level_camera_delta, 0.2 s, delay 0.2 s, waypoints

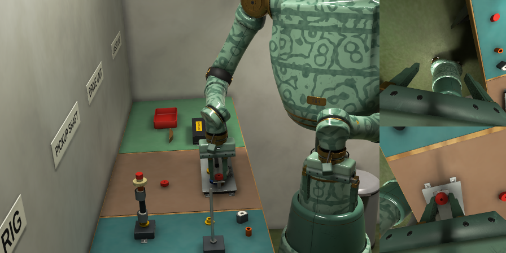R 50 749 1418, 1 100 0, -100 1 -1, 30. L 323 683 1124, 0 100 0, -82 0 57, 110. Base. Camera 808, -2 38 93, 100 6 0

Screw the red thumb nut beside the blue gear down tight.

R499500499501608500470 L499500500 B500500500
